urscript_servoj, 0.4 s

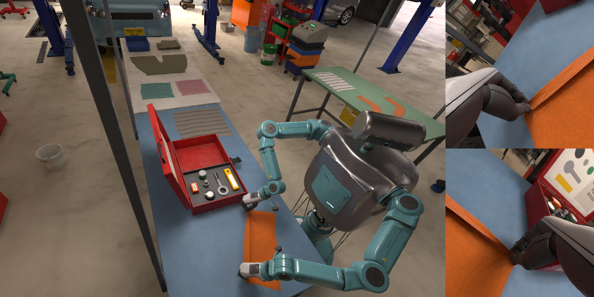R joints 102 18 -120 103 51 -79 125, 523 -105 24, 0 0 -100, 89 -46 0, 0, tips 15 38 124, 21 50 126, 5 49 125. L joints 75 30 -72 65 65 -49 8, 667 179 25, 0 0 -100, -89 45 0, 0, tips 18 -39 124, 21 -52 126, 7 -45 122. Torso joints 259. Base. Camera 952 390 1030, -32 -66 -68, -93 36 9
servoj([1.7865, 0.3139, -2.0964, 1.7966, 0.8938, -1.3842, 2.1753]) # right
rq_move(255) # right
set_thumb([0.015, 0.038, 0.124]) # right
set_index([0.021, 0.050, 0.126]) # right
set_middle([0.005, 0.049, 0.125]) # right
servoj([1.3138, 0.5226, -1.2599, 1.1354, 1.1270, -0.8537, 0.1320]) # left
rq_move(255) # left
set_thumb([0.018, -0.039, 0.124]) # left
set_index([0.021, -0.052, 0.126]) # left
set_middle([0.007, -0.045, 0.122]) # left
set_torso([0.259])
set_base([0.000, 0.000, 0.0000])

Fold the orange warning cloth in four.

servoj([1.7782, 0.3184, -2.0989, 1.7805, 0.8824, -1.3703, 2.1642]) # right
set_thumb([0.020, 0.075, 0.104]) # right
set_index([0.018, 0.024, 0.111]) # right
set_middle([0.005, 0.038, 0.118]) # right
servoj([1.3119, 0.5030, -1.2592, 1.0986, 1.1289, -0.8401, 0.1130]) # left
set_thumb([0.020, -0.074, 0.104]) # left
set_index([0.018, -0.025, 0.112]) # left
set_middle([0.005, -0.038, 0.118]) # left
